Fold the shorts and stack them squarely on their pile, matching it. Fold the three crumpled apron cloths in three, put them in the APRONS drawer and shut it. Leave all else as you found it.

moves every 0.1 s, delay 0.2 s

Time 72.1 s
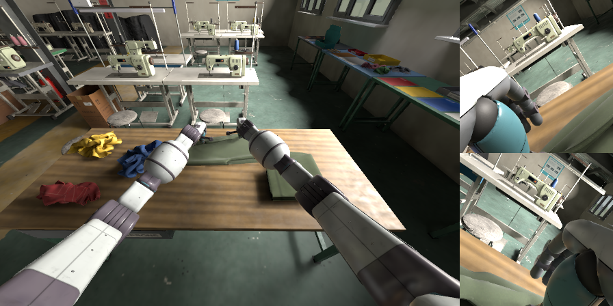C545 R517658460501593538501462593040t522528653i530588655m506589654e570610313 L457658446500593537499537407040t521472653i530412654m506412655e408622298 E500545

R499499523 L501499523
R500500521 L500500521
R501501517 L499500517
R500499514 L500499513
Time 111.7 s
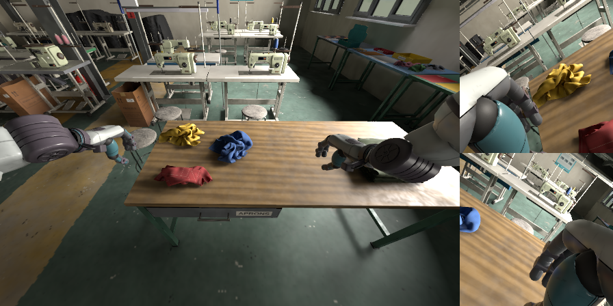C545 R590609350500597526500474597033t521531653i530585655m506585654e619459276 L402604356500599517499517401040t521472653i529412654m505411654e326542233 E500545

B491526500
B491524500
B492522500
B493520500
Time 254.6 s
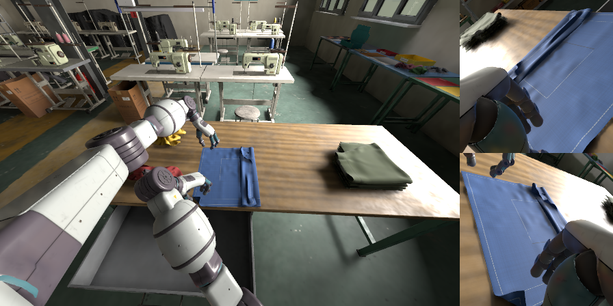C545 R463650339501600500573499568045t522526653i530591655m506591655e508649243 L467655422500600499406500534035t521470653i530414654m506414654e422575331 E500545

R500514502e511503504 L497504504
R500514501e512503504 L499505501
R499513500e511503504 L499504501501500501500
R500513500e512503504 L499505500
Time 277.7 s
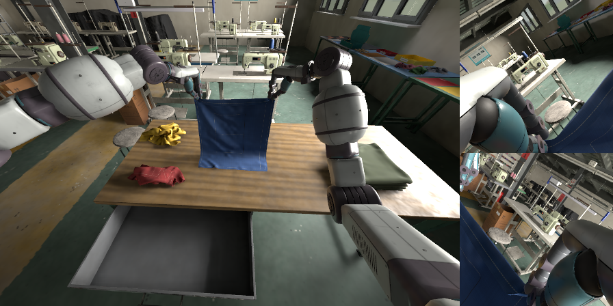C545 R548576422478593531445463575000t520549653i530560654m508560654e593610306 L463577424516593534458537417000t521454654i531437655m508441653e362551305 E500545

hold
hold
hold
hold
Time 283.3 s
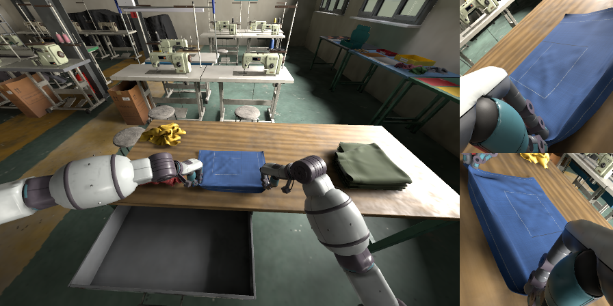C545 R543655352499600500441499581000t520549653i530560654m508560654e602646239 L459656358501600501455501411000t521454654i531437655m508441653e349576280 E500545

hold
hold
hold
L500501500
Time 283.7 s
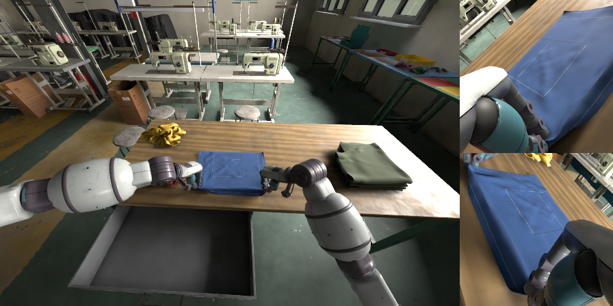C545 R543656349500600500441500581000t520549653i530560654m508560654e602647236 L459657356500600500455500411000t521454654i531437655m508441653e348576279 E500545

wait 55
R500504498 L500504498
R500509496 L500509496
R500511495 L500512495
R500510496 L499510496
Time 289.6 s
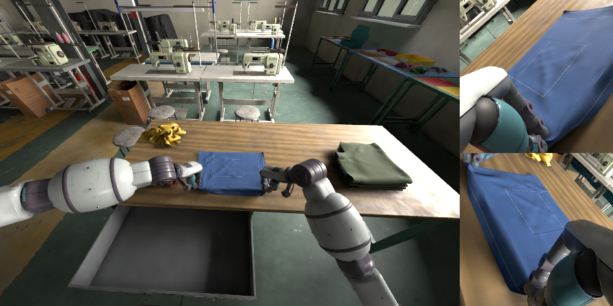C545 R543657349500600500441500581000t520549653i530560654m508560654e602647234 L459658356500600500455500411000t521454654i531437655m508441653e348577279 E500545

R500506497 L499506497
Le500498501
hold
L500502500
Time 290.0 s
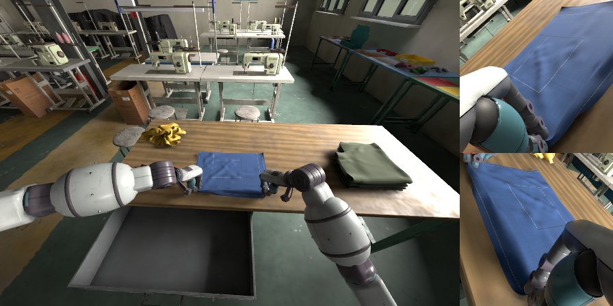C545 R543660347500600500442500581000t520549653i530560654m508560654e602647232 L459661354501600500455500411000t521454654i531437655m508441653e348578278 E500545

hold
R501500499t505531486i498481491m499492495 L499502498t504465484i497522489m499506495
R503500497t503511494i499499498m498506498 L497501495t502486494i498501499m498492500
R505500495t502486500i501521501m499517500 L496501493t500511499i499483501m499482501
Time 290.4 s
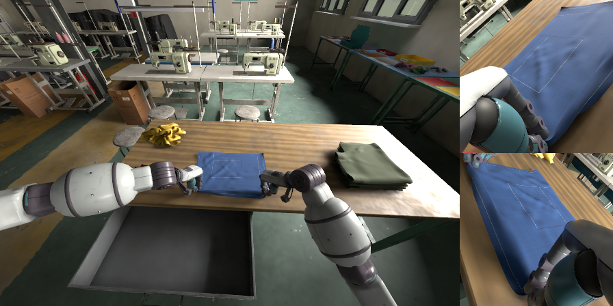C545 R543660347500600500441500581000t520549653i530560654m507560654e602647232 L459661354501600500455500411000t521454654i531437655m507441653e348578278 E500545

R506500494t501475501i501525501m500522501 L496501493t501522500i499478500m500477501
R506500493t502474502i499524500m500519501 L496501493t501526501i499477500m500481501
R505500493t500487500i499514499m500514500 L496500494t500514501i500486499m500485501
R505500493t500497500i499505499m500507500 L496500494t500503500i500495499m500492501
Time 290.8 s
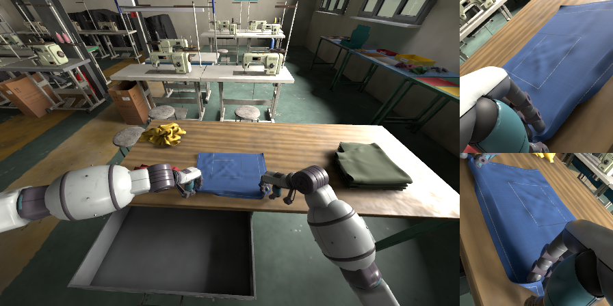C545 R545660345500600500442500581026t521533653i531581655m506580654e603647230 L458662351500600500455500411026t521466653i530419656m506421654e347577276 E500545

R505500494t500501500i500501500 L497499494
R505500494 L497499494
R505500494 L498499495
R506500494 L497500495
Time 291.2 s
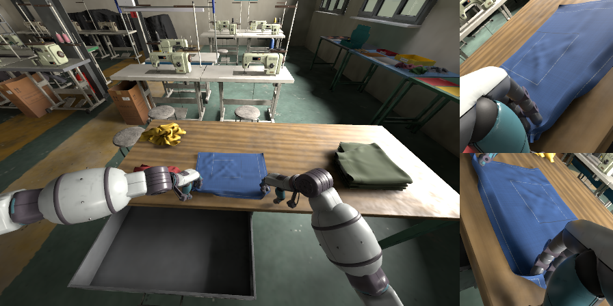C545 R547660342500600500441500581043t521526653i530589654m506589654e605646227 L456662349500600500455500411043t522474653i530410655m506410655e345577274 E500545

R506500494 L497500495
R505500494 L497500495
R505500493 L497500495
R504496495500501500500 L498496496500499500500
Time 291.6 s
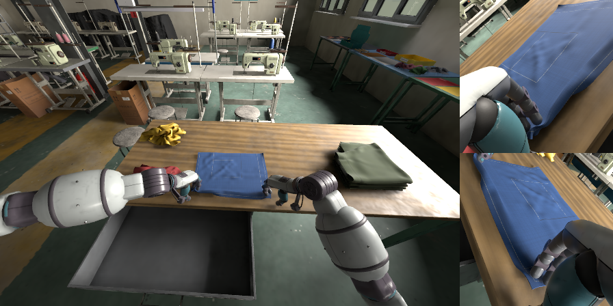C545 R549660340500600500442500581043t521526653i530589654m506589654e607646224 L455661347500600500455500411043t522473653i530410655m506410655e344576272 E500545

R502489497500503500500 L499489498500498500500
R500481500500506500500e493503505 L500481500500496500500
R500475501500509500500 L500475502500494501500
R500475503500511499500 L501475503500493501500
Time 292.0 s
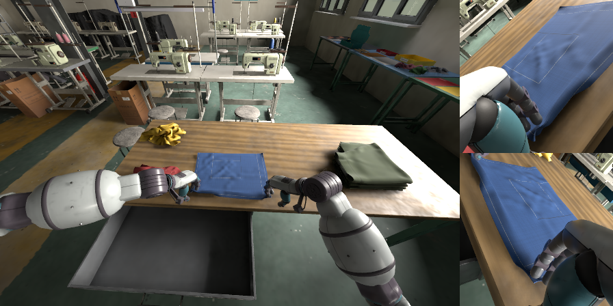C545 R550657338500600500444500583042t521526653i530589654m506589654e608645222 L454658346500600500457500410043t522473653i530410655m506410655e343575271 E500545

R500479504500511499500 L501479505500492500500e502494507
R498484509500512500500 L501486509500492500500
R497489517500512500500 L502490516500492500500
R496493526499512499500 L503492522500492500500
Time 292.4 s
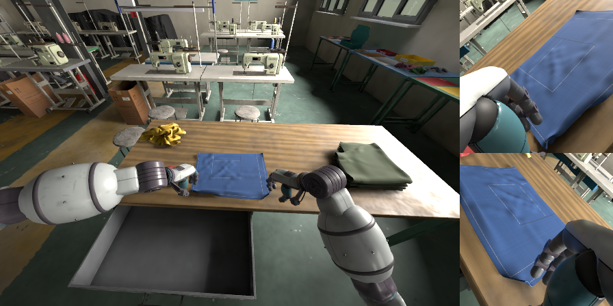C545 R550647340499600500459499591042t521526653i530589654m506589654e603648227 L454649348500600500468500405043t522473653i530410655m506410655e343573273 E500545

R495494533499511499500 L503493528500493500500
R494494538500511499500 L504495532500493501500
R493495541501512500500 L505496534500493501500
R493496541501512500500 L506496533500493500500e516503523
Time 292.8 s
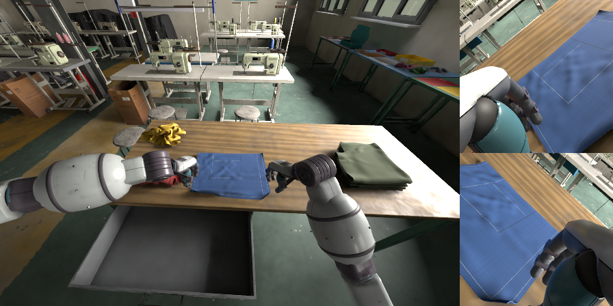C545 R549645351500600499473501596042t521526653i530589654m506589654e597649236 L456646357500600500477500403043t522473653i530410655m506410655e347574278 E500545

R492497540501511500500 L505496533501493500500e516502522
R493499536501511499500 L505498530501493500500e516504520
R493502530501510499500 L505502526501493500500e516507517
R494508523501509500500 L505508522501494500500
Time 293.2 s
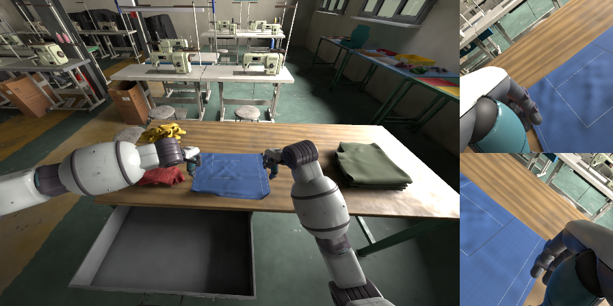C545 R546643367500600499489501599042t521526653i530589654m506589654e588649251 L458645370500600500487500401043t522473653i530410655m506410655e353576287 E500545

R495515518501507500500 L504515517501495500500
R495520513501504500500 L504519512
R496519509501503499500 L503517510501498500500
R498513505 L502512506
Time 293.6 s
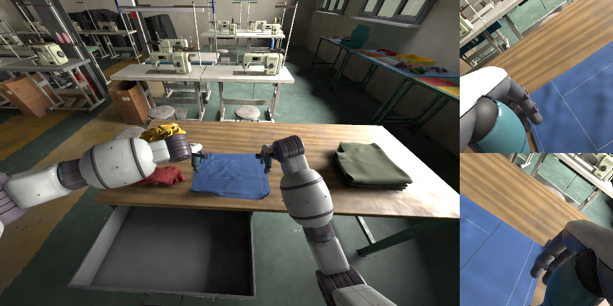C545 R544648377500600499501501600042t521526653i530589654m506589654e581648258 L460649379500600500495500400043t522473653i530410655m506410655e359579293 E500545

L501506502500499500500
R500501500
L500499500
hold
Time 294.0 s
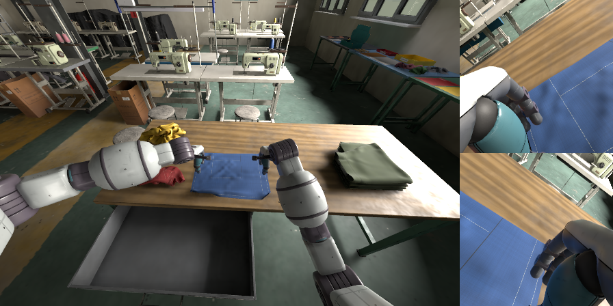C545 R543652378500600500503500600042t521526653i530589654m506589654e579649258 L461654381500600500497500400043t522473653i530410655m506410655e362582294 E500545

R500504500 L499504499
R499509499 L498509496
R499514498 L498514493
R499515498500501501500 L498514492
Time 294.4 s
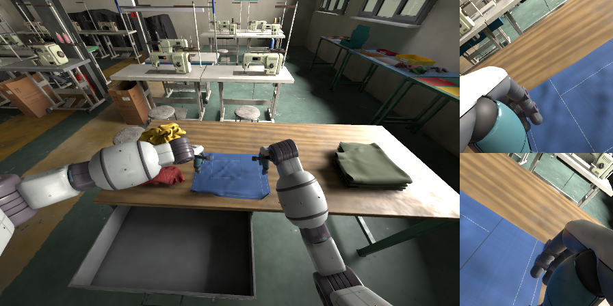C545 R543653379500600500503500600042t521526653i530589654m506589654e579649258 L460655381500600500497500400043t522473653i530410655m506410655e362583294 E500545

R499516498 L498514494
R500516499 L498514497
R500514500 L499512499
R500509500 L500509500
